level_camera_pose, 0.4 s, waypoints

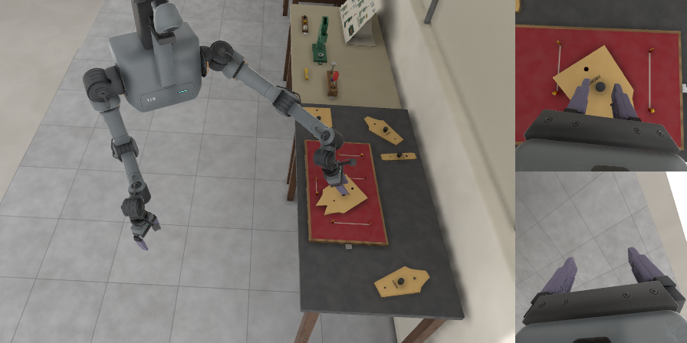R -367 1581 925, 19 98 -5, -37 3 -93, 94. L 432 1417 1095, 54 84 -1, -15 9 -98, 42. Base. Camera 2315, 4 77 63, 100 -5 0
R408895481519598495463503407094 L608854524554584499485509402042 B500500500

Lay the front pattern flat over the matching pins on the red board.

R408895482519598495463503407094 L611864523554584505485516402042
